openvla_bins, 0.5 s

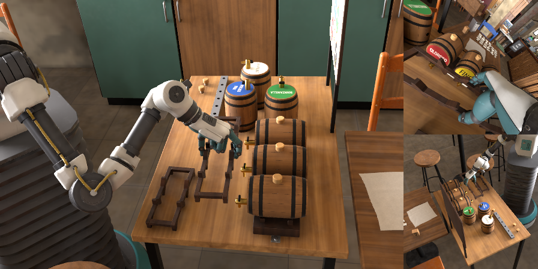R 48 49 1217, 11 80 59, 98 1 -20, 78, tips 15 1 125, 24 94 126, 6 94 125, -10 41 57, -22 41 51. Base. Camera 918, -10 -79 -60

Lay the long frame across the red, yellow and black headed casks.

196 85 89 128 129 127 169 128 128 128 128 128 128 128 128 128 128 128 128 128 129 127 128 128 128
